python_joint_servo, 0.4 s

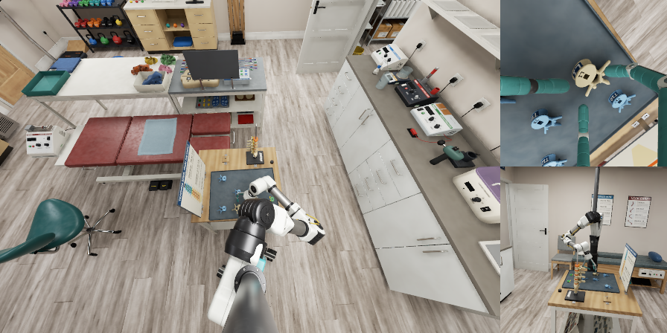R joints -49 8 44 124 -123 80 109, 163 -347 862, 29 23 -93, 72 58 38, 54, tips 0 -25 168, 33 19 200, -33 19 200. Torso joints 524. Base. Head -69 61. Camera -8 -69 2031, 17 -44 -88, -94 -35 0
arm.servo_j([-0.861, 0.132, 0.765, 2.171, -2.155, 1.393, 1.907])
arm.gripper.move(0.054)
arm.move_thumb(0.000, -0.025, 0.168)
arm.move_index(0.033, 0.019, 0.200)
arm.move_middle(-0.033, 0.019, 0.200)
torso.move(0.524)
base.move(0.000, 0.000, 0.000)
head.move(-1.208, 1.072)

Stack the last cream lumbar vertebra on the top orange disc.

arm.servo_j([-0.856, 0.129, 0.754, 2.167, -2.163, 1.389, 1.905])
